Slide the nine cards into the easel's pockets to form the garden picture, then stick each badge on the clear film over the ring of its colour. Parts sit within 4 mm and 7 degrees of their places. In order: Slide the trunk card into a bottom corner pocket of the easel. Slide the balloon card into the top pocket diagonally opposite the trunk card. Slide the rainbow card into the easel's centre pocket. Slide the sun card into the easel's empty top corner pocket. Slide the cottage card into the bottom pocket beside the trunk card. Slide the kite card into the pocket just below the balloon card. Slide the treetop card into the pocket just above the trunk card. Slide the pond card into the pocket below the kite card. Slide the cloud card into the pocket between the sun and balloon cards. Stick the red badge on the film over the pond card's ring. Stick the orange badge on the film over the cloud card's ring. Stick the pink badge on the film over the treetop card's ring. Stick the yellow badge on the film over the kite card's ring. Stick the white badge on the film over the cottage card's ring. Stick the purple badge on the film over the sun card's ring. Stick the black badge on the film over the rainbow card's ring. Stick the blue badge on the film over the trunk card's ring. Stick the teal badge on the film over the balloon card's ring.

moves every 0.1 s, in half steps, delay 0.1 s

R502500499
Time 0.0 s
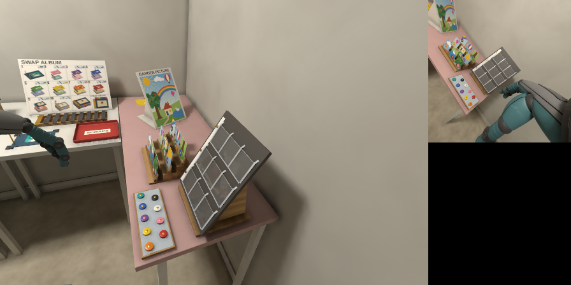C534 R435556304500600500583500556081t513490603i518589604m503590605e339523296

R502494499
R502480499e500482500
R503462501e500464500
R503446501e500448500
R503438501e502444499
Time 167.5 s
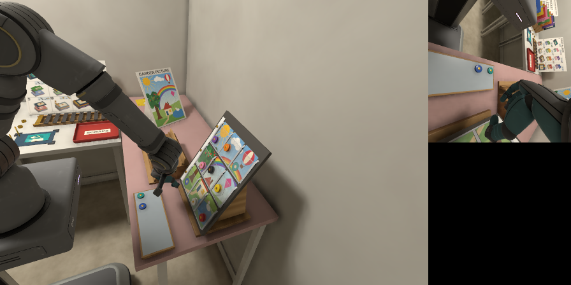C534 R474626365537591518419522555019t513517590i514562592m506537563e429518331

R432554489480500546500
R432558489480500544500
R432564489482500543500
R435568490483500540500
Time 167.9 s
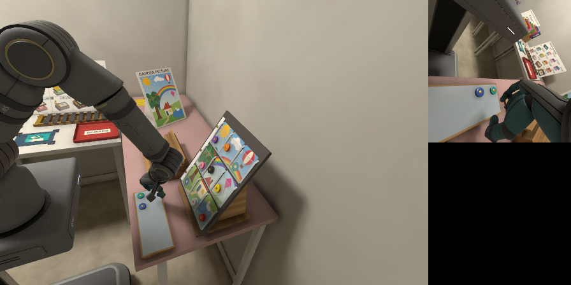C534 R462636363513599507416507553019t513517590i514562592m506537563e436524336

R452564490488500530500e543550514
R469556492
R486536497496500508500
R496518500499500503500
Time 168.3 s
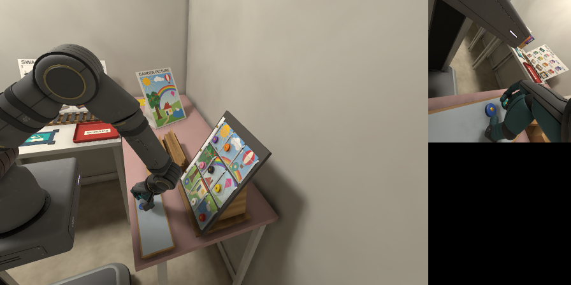C534 R455646361499600502415498553019t513517590i514562592m506537563e442532338

R498504501
hold
hold
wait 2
R502512499t501505500i501495500
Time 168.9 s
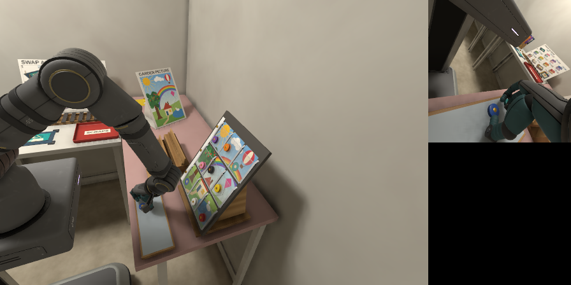C534 R454647361499600501415498553019t513517590i514562592m506537563e443532338

R502522499500498500500
R502522499i501495500
hold
Rt500501500i500499500
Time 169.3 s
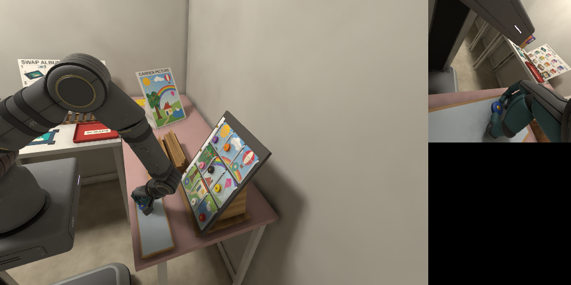C534 R455650361499600501415498552012t514522590i515556592m506537563e444535338

Rt500498500i500499500
Rt500501499i500496498m500500498
Rt500504498i501493497m500500497
Rt500505498i501493497
Rt500506499i501492498m500500497
Rm500500497
R502498499t500505499i501493498
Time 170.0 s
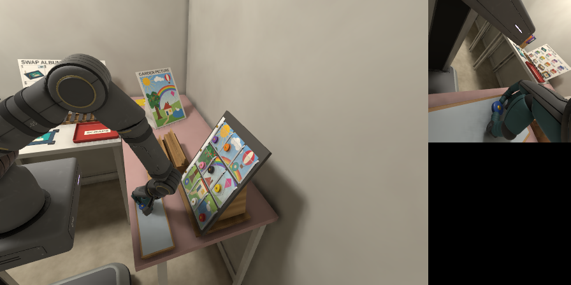C534 R455650361499600501415498552011t514522590i515555591m506537559e444535338

R502490499t500503498i501495498m500500497
R502482499t500502499i501496499
R500482500t500501499i500497499m500500498
R500488500t500500499
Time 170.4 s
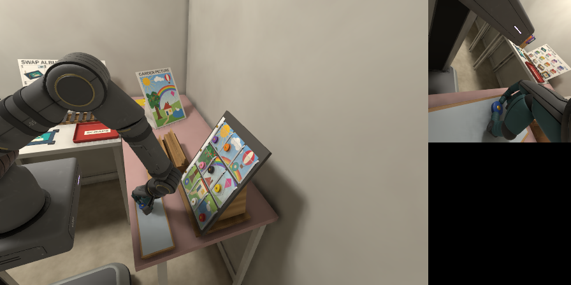C534 R455648361499600501415498552011t514522591i515555592m506537556e443533338

Ri500498499m500500501
Rt500499500m500500502
Rm500500503
Ri500499500m500500503
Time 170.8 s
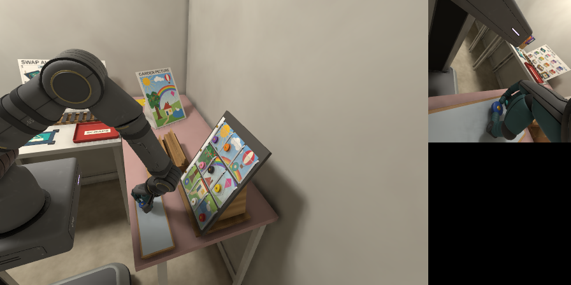C534 R455647361499600501415498552012t514521590i515554592m506537557e443533338

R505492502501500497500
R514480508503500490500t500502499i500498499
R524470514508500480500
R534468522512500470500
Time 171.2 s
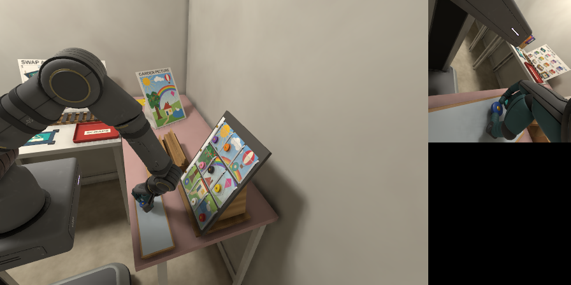C534 R456645362502600502415500552011t514522590i515554592m506537559e441530338

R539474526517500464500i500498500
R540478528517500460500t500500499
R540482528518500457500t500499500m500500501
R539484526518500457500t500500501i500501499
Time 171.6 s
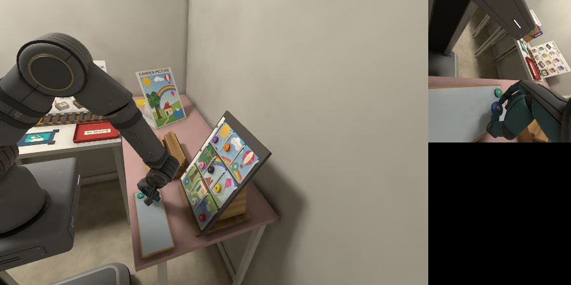C534 R463641367522597511416513553010t514522590i515553592m506537559e436525335

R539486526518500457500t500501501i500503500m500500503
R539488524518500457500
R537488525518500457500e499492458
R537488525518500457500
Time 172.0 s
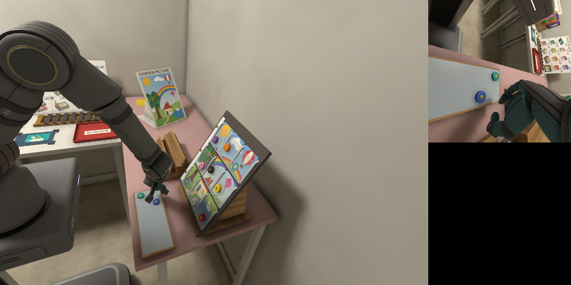C534 R470639372546586521421528555011t514523591i515556592m506537562e435523330

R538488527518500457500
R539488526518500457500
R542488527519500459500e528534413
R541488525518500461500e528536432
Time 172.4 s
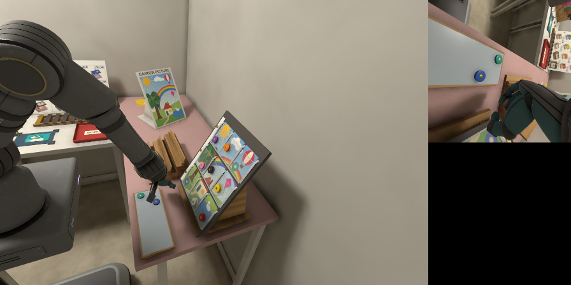C534 R477636377565569530430541559011t514523591i515556592m506537562e438525319

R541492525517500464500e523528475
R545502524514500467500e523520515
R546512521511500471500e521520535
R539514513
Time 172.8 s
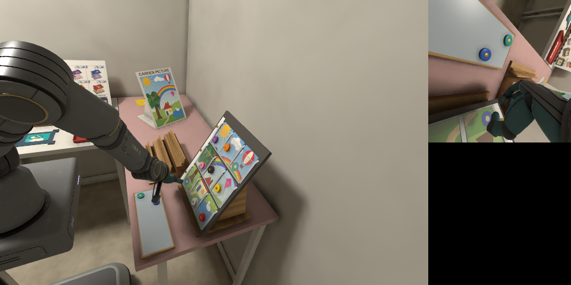C534 R485635382578552536439548563011t514523591i515556592m506537562e442530318

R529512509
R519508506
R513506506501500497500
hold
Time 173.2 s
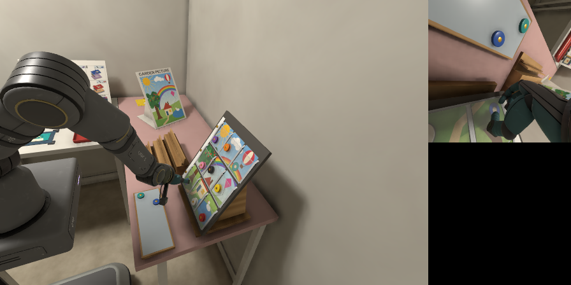C534 R490637384581547536442550564011t514523591i515556592m506537562e444532319

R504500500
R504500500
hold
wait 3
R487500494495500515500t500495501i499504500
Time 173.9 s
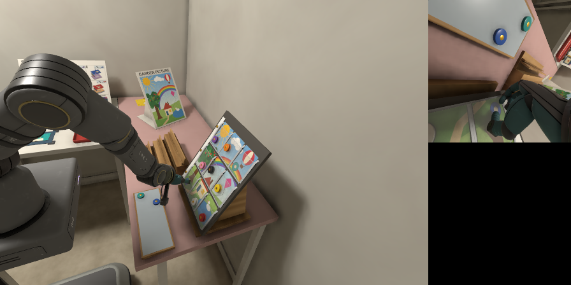C534 R490637384581546537442550564010t514523590i515556591m506537562e445533320

R476502486489502528500t500492501i498507501e500516432
R468504478483502536500t500493500i499506500e508560365
R470498475482502539500t500497499i500503500
R468494478484500542500t500500499
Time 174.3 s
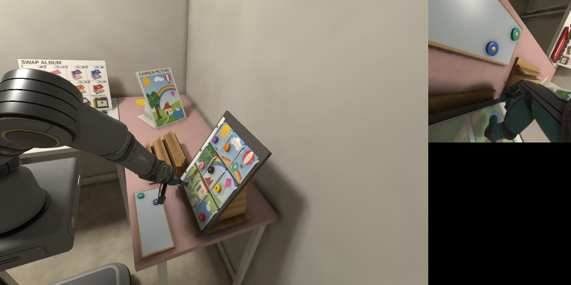C534 R485639381572562531435545561021t514516591i514562592m506537562e446539303

R466492478484498542500
R468498478484498542500
R471500479484498542500
R471500479484500542500
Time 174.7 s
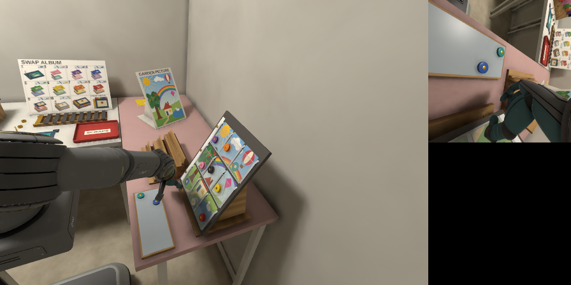C534 R479638377554580524425534557020t514517590i514562592m506537562e446549293

R471500479482500543500
R471500479482500543500
R471502479482500543500
R471504479484500542500
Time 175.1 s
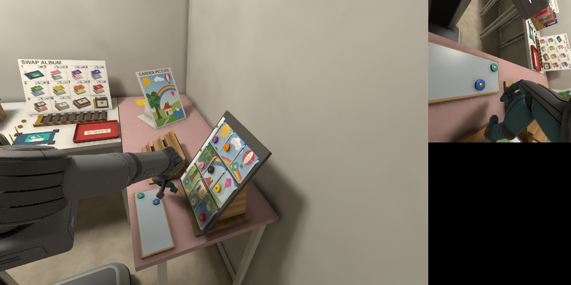C534 R473639373532593515418520554020t514517590i514562592m506537562e448552294

R471508479482500543500
R471518479482500543500
R473526480483500540500
R479536484486500531500
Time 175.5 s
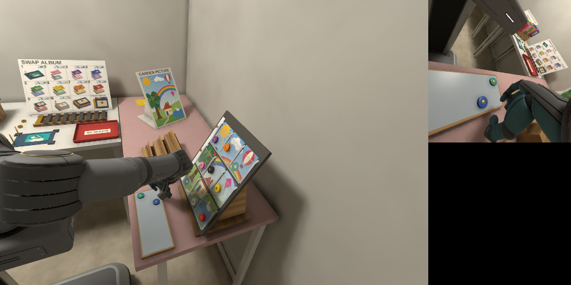C534 R468642369508600505415504553020t514517590i514562592m506537562e451557297

R486540490490500521500
R492530495
R497516497498500505500
hold
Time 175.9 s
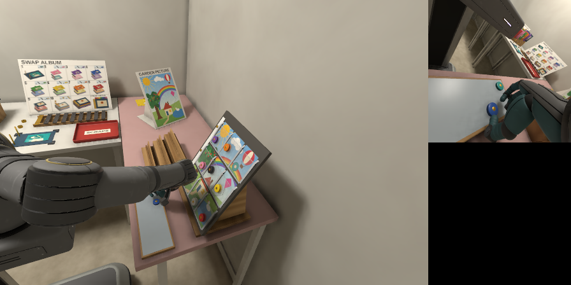C534 R465647367499600501415499553020t514517590i514562592m506537562e452561299

hold
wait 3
R500512500t500505500i500495500
R499522498
R499522498502500499500i500495500
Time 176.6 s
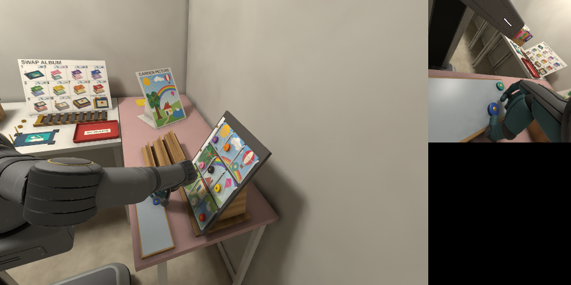C534 R465648367499600501415498553017t514519590i514560592m506537562e453562300

hold
Rt500501500i500498500
hold
Ri500497500
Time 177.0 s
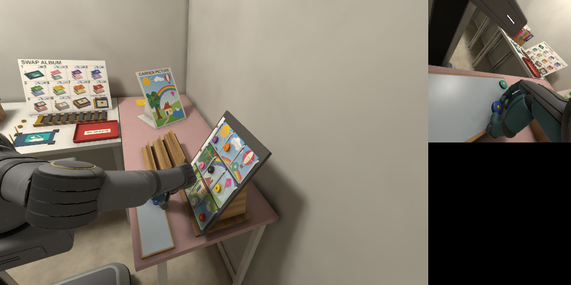C534 R465650367499600501415498553012t514522590i514556591m506537562e453563299

Rt500503499i501494498m500500497
Rt500506498i501492497
Ri501494498
R502500499t501506498i501493498m500500497
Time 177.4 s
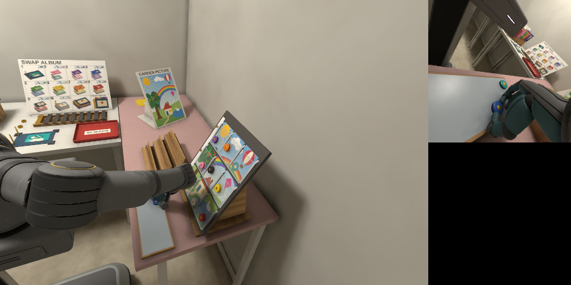C534 R465650367499600501415498553011t514522590i515555591m506537560e453563299

R502498499t501505498i501494498
R502490499t501503499i501495499m500500497
R500482500m500500497
R500480500t500501500i500496499
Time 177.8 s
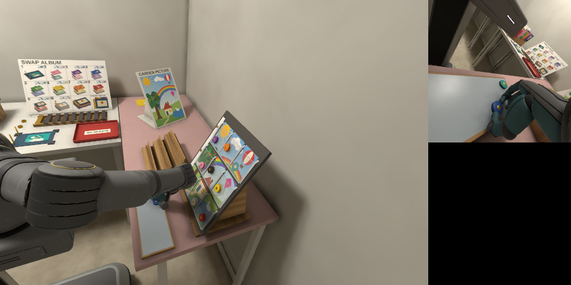C534 R465649367499600501415498552011t515523590i515555592m506537556e453562299

R500488500t499500499i500497499m500500499
Ri500498499m500500501
Rm500500503
Rt500499500i500499499m500500503
